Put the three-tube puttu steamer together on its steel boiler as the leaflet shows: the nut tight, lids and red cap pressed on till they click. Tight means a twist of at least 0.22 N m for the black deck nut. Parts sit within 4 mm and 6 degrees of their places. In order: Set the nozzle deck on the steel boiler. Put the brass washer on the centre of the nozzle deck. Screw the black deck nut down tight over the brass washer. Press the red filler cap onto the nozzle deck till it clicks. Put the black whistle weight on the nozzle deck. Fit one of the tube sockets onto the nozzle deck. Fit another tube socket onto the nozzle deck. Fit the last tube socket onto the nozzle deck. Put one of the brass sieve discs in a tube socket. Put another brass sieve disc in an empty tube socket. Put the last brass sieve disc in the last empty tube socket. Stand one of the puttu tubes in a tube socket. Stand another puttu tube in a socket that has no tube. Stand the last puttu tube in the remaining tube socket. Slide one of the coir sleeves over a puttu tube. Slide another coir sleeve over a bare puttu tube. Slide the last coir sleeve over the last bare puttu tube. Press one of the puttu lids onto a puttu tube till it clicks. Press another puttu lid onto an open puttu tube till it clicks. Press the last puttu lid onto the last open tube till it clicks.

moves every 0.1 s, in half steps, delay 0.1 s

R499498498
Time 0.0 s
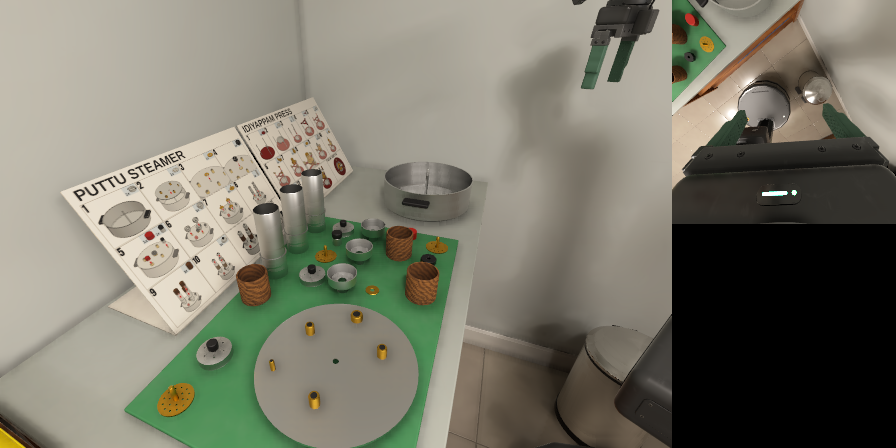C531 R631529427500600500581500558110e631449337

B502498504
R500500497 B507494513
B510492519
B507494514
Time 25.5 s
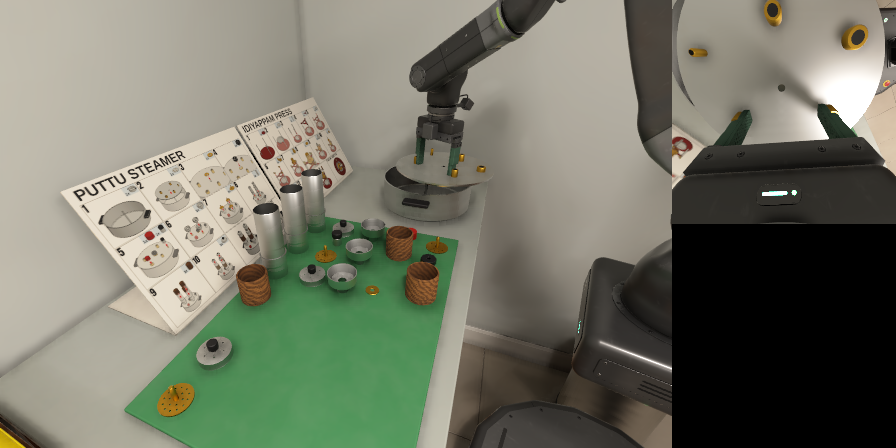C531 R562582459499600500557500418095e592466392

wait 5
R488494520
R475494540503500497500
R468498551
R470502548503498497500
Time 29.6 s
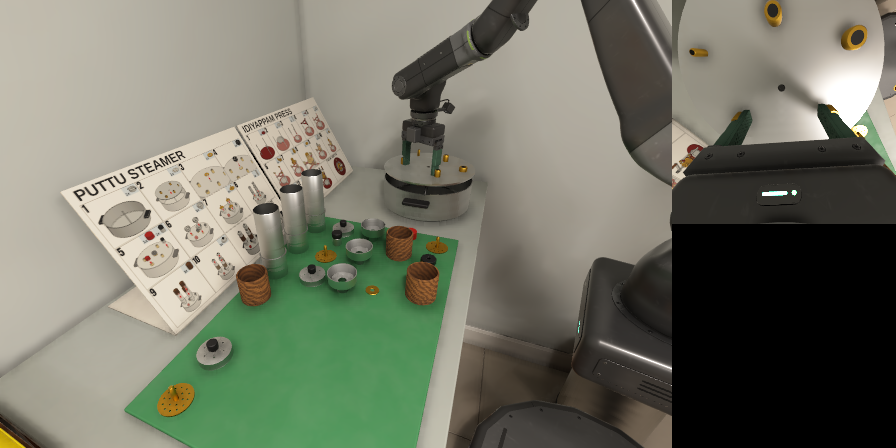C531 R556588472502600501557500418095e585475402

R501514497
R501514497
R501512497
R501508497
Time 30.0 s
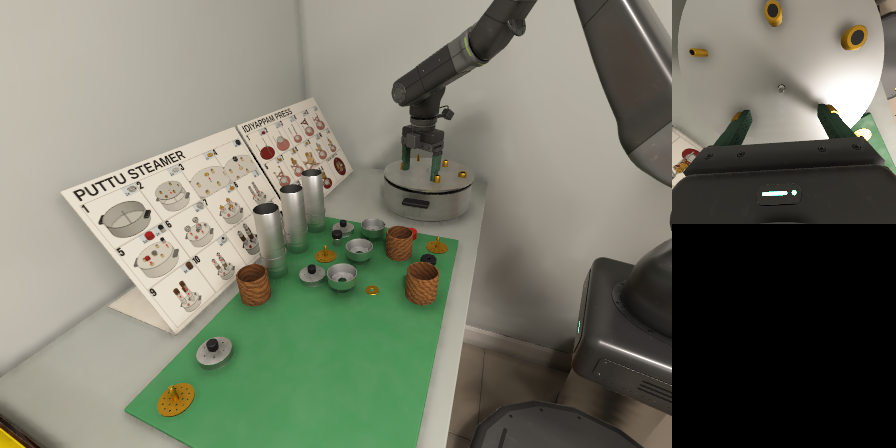C531 R556592472502600501557500418095e584477403

R501506497
R501502497
R501500497
hold
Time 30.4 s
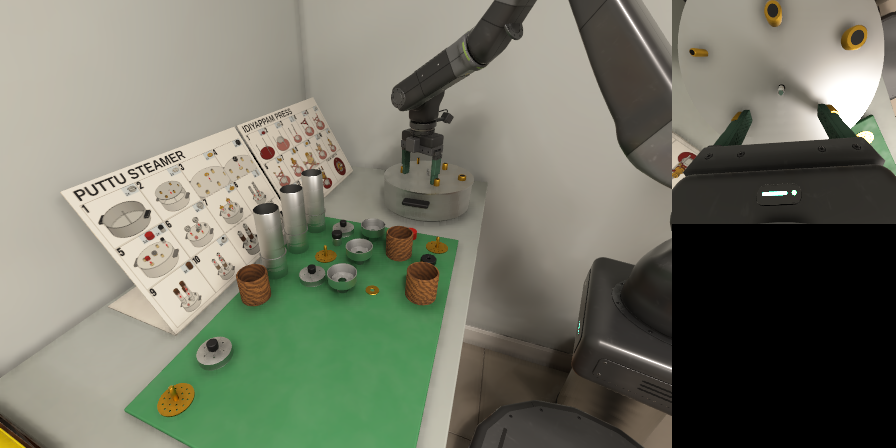C531 R556594472502600501557500418095e584478404

hold
hold
hold
R500498496
hold
hold
R499498496
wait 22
R500498496503500501490
R500498496503500501490
R500498496503500501490
hold
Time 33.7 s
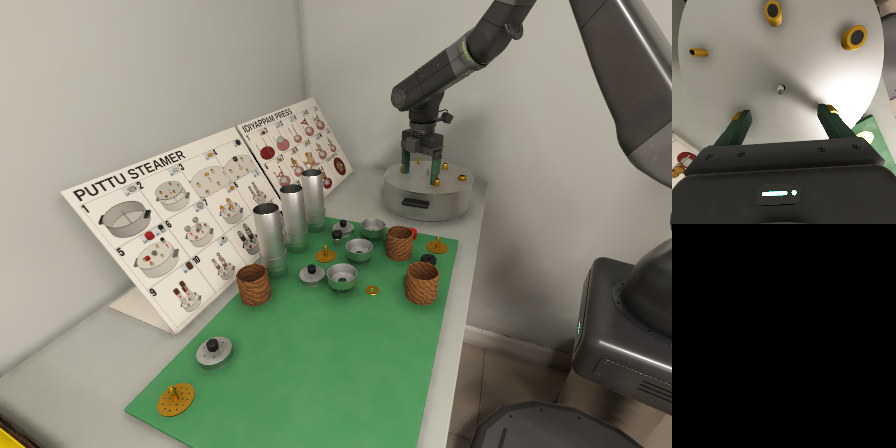C531 R556594472503600502557500418095e583478404

R499498498503500501488
R500500500500500500500
R499492498
R501472497
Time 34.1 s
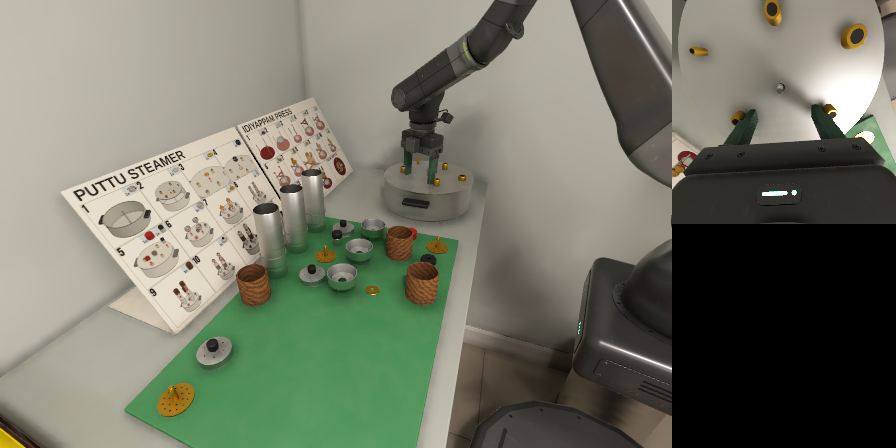C531 R555594472502600502557500418077e583478404

R498450490500496500500
R491438478500488500500
R481442458500476500495
R472462434500462500500
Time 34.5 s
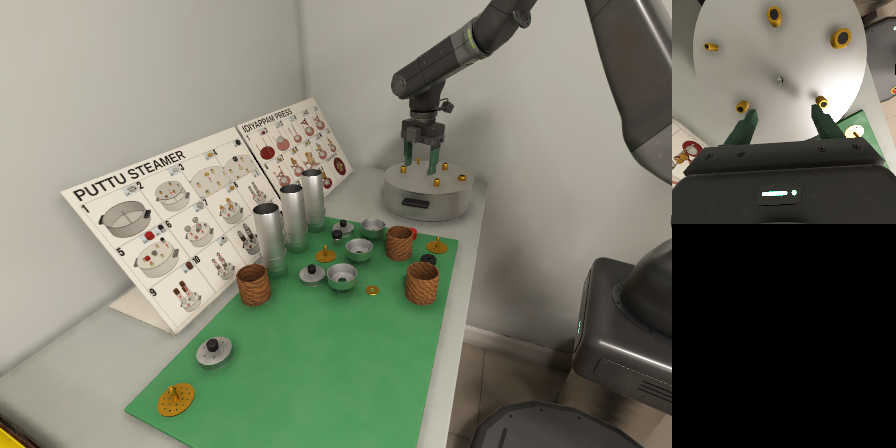C531 R555585470502600502561500421077e586473399

R464482413500452500490
R456496399498442501500
R453504392498436501496
R452508390498436501500
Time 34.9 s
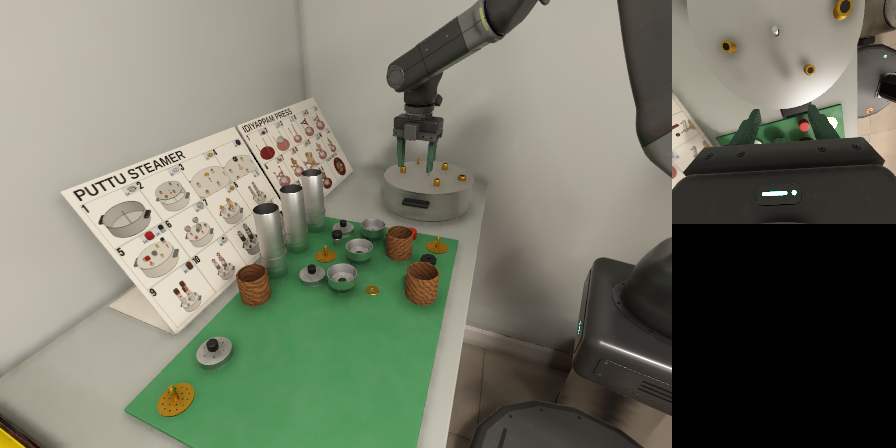C531 R548580455502600503581500442067e585466387

R452508388498436501495
R452508388498436501500
R452506390498436501495
R453506392498436501500
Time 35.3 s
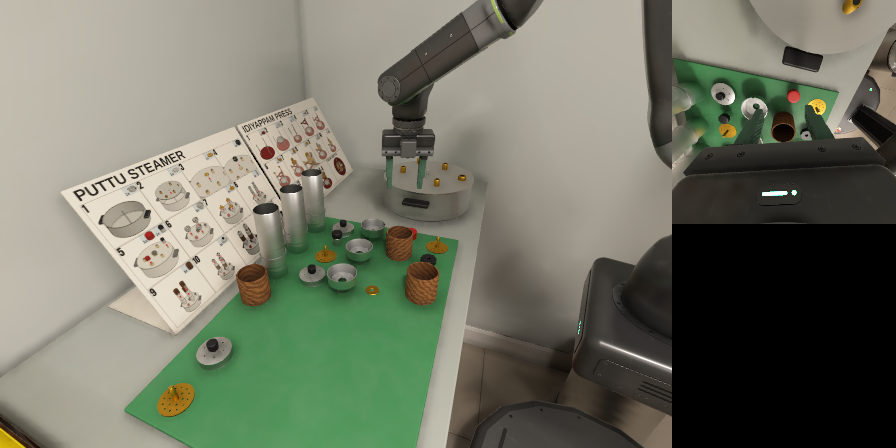C531 R536582427500600502600500494058e582462374

R452508390498436501496
R452508390497436499500
R453510392497436499495
R457518395498438501500
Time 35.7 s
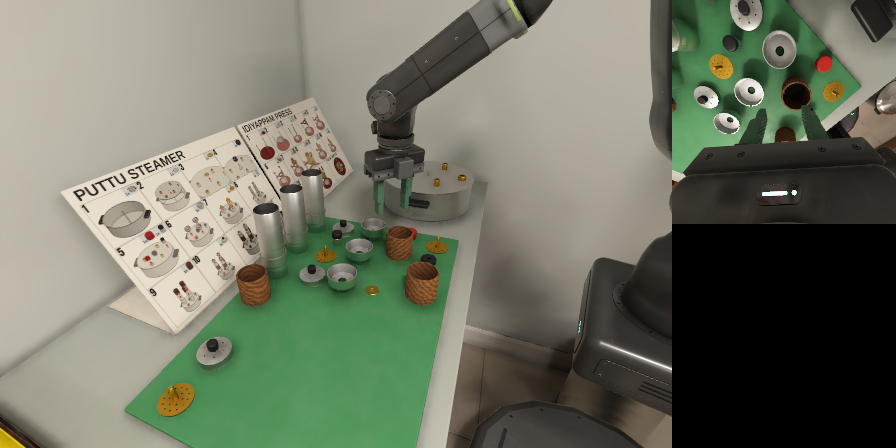C531 R525584403500600501590500543049e579461363

R459532402498444501500
R467552421498454501500
R476566445498468501497
R488572468500482500500
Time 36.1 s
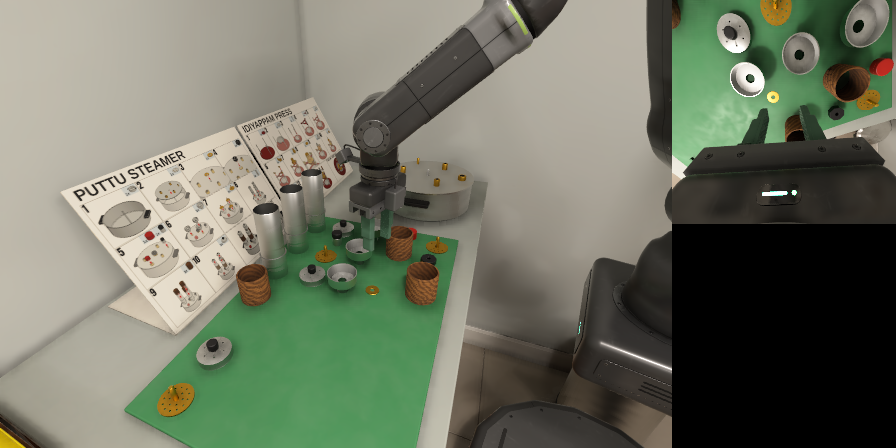C531 R516589384500600501567500574044e571464354

R494566485500490500500
R500550496
R502530499
R503512501
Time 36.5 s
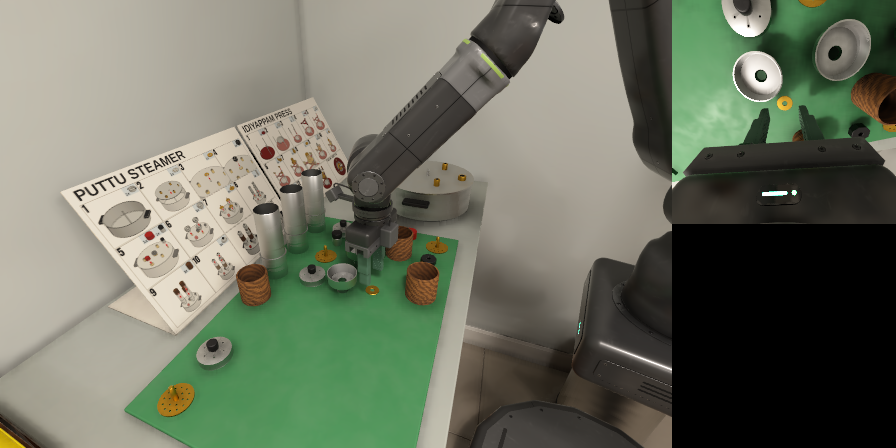C531 R513606377501600500556499583041e561471353

hold
hold
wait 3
R503498501
R503498503
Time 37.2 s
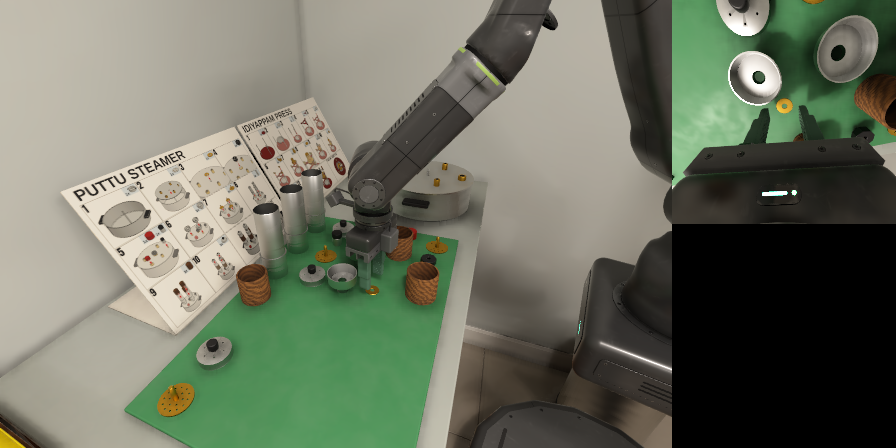C531 R513607377500600500556500583041e560472353

hold
hold
hold
R504514499
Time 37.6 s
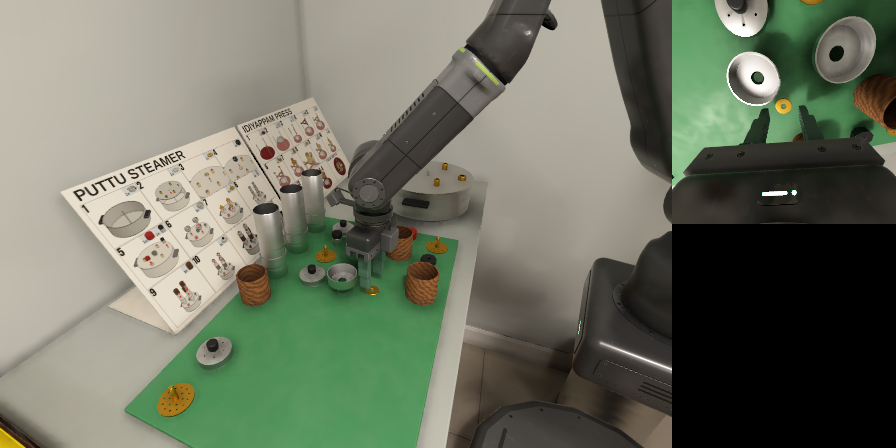C531 R514607378500600500556500583041e560472354

R503530497
R503532497
R504524499
R503512501
